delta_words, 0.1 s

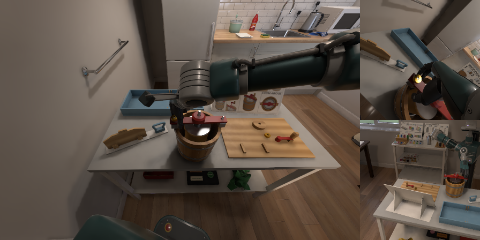R -9 322 307, 0 100 -1, -26 1 97, 50, tips 15 15 125, 25 82 125, 6 79 125, -10 40 66, -22 40 59. Base. Camera 541, 0 73 68, 100 0 0

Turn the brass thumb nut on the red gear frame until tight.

R right 3 away 9 tipaway 0 close 3t500500500i499495501m500498500l500500500 B500500500
